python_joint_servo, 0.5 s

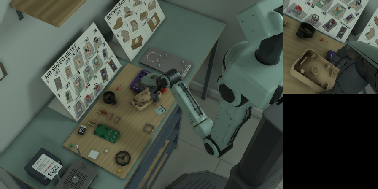R joints 2 -4 118 3 -77 -5, 534 15 845, 0 1 -100, 100 5 0, 69, tips 20 11 149, 27 99 150, 5 99 150, -16 99 145. Torso joints 665. Base. Camera -284 667 2288, 47 -35 -81, -61 -79 -1
arm.servo_j([0.038, -0.078, 2.068, 0.061, -1.351, -0.079])
arm.gripper.move(0.069)
arm.move_thumb(0.020, 0.011, 0.149)
arm.move_index(0.027, 0.099, 0.150)
arm.move_middle(0.005, 0.099, 0.150)
arm.move_ring(-0.016, 0.099, 0.145)
torso.move(0.665)
base.move(0.000, 0.000, 0.000)

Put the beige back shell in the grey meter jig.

arm.servo_j([0.161, 0.063, 1.911, -0.207, -1.360, 0.316])
arm.gripper.move(0.054)
arm.move_thumb(0.020, 0.027, 0.148)
arm.move_index(0.027, 0.090, 0.150)
arm.move_middle(0.005, 0.093, 0.149)
arm.move_ring(-0.016, 0.097, 0.145)
base.move(0.000, 0.000, 0.001)
